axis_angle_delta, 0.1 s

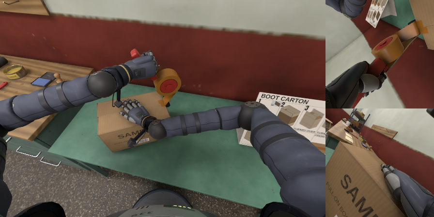R 480 143 909, 32 28 -90, 68 60 43, 28, tips 50 105 74, 27 143 97, 4 153 102, -18 145 97, -40 123 85. L 587 54 1178, 99 -6 -9, 6 100 6, 0, tips 38 -68 105, 21 -43 82, 6 -30 81, -7 -26 74, -17 -27 72. Base. Head 0 52. Camera 124 -1 1462, 62 0 -79, 0 -100 0

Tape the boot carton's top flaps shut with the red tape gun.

right position: 0.0 -0.3 -0.9; rotation: -0.60 0.76 -0.23 2.4; gripper: 1.4; thumb: 0.0 0.0 0.1; index: 0.1 -0.4 0.5; middle: -0.1 -0.6 0.7; ring: 0.0 -0.1 0.2; little: 0.0 0.0 -0.1
left position: -1.0 4.1 -1.0; rotation: -0.96 -0.26 -0.04 6.7; thumb: -0.2 -0.7 -0.6; index: 0.0 0.1 -0.3; middle: 0.0 0.0 0.0; ring: -0.1 0.0 -0.2; little: 0.2 -0.1 -0.3
head: 0.1 -0.1
